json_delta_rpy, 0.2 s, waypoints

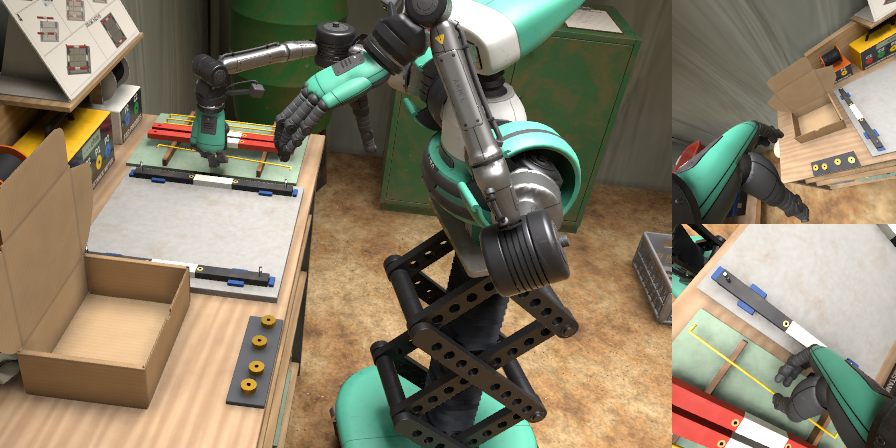R 519 -326 911, -19 -63 -75, 23 72 -66, 15, tips 15 32 124, 24 61 126, 6 63 126, -10 40 66, -21 39 59. L 413 323 1268, 0 0 -100, -100 0 0, 96, tips 15 12 123, 21 -106 124, 4 -106 125, -13 -107 122, -28 -104 102. Base. Camera 589 1151 1701, -20 -81 -55, -98 18 9

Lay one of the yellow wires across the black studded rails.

{"right": {"position": {"x": -0.7, "y": -3.8, "z": 1.1}, "rotation": {"roll": 8.6, "pitch": -2.7, "yaw": -0.2}, "thumb": {"thumb_x": -0.1, "thumb_y": 0.0, "thumb_z": 0.0}, "index": {"index_x": 0.0, "index_y": 0.2, "index_z": 0.1}, "middle": {"middle_x": -0.2, "middle_y": -1.2, "middle_z": -0.2}, "little": {"little_x": -0.6, "little_y": 0.1, "little_z": -0.6}}, "left": {"position": {"x": 0.0, "y": -0.2, "z": -0.1}}, "base": {"forward": 0.1, "left": -0.1, "turn_left": 0.0}}
